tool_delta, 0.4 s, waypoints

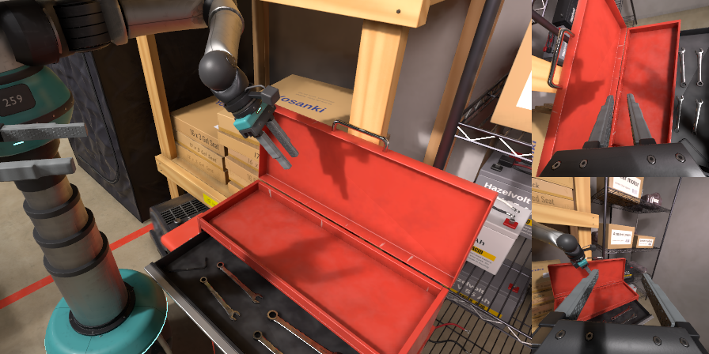R -247 232 383, 97 7 23, 24 -2 -97, 80. L 43 413 629, 58 82 -2, -47 31 -82, 24. Camera 1376, -1 59 81, 100 1 0

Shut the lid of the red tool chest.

R500500500 L583373510497499529500
